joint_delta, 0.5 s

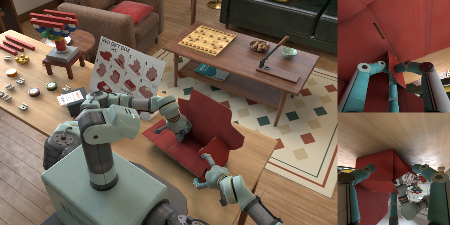R joints 50 51 -69 132 -150 54 130, 442 -59 820, 44 69 -58, -58 71 40, 92, tips 0 -54 146, 47 27 147, -47 27 147. L joints 69 36 -76 101 -152 97 124, 576 154 776, 35 -8 -93, 1 100 -8, 0, tips 0 10 131, 6 -5 132, -4 -5 132. Torso joints 264. Base. Camera -249 -412 1806, 59 46 -67, 61 -79 0

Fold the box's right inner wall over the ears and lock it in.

R472486516491467481523496t500503500i497498500m503498500 L492497498487501492496511t500484489i480513479m520514479
